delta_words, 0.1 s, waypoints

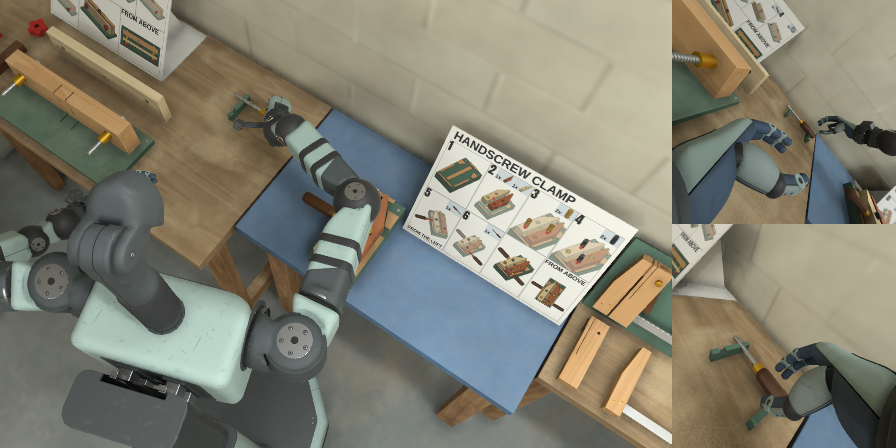R -164 1274 851, -31 93 19, 24 -12 96, 34, tips 13 16 104, 20 62 105, 5 62 105, -8 34 56. L -425 1246 649, 100 0 4, 4 -34 -94, 40, tips 13 -13 104, 20 -65 105, 6 -66 105, -8 -34 55. Base. Camera 2215, 0 91 41, 100 0 0

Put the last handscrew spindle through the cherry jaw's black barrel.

R right 7 down 16 away 24 tipnear 1 cw 11 tipleft 7 close 1t500500500i500500500m500500500r500500500 L left 1t500500500i500500500m500500500r500500500 B500500500
